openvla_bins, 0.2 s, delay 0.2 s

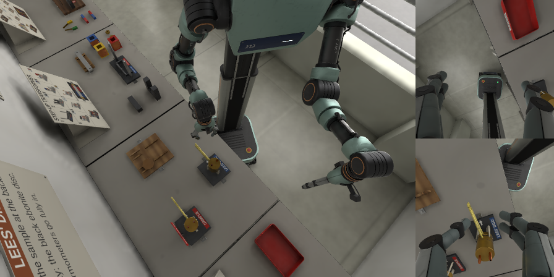R -13 -17 1004, 0 40 92, 93 -35 15, 50, tips 0 -34 146, 12 33 147, -12 33 147. L 428 161 774, 0 39 92, -98 17 -7, 126, tips 0 75 145, 12 -74 147, -12 -74 147. Base. Camera 1084, 0 -39 -92

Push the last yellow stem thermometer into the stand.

128 128 128 128 128 128 102 128 128 128 128 128 128 128 128 128 128 128 128 128 128 128 255 128 128 128 128 128 128 128 128 128 128 128 128
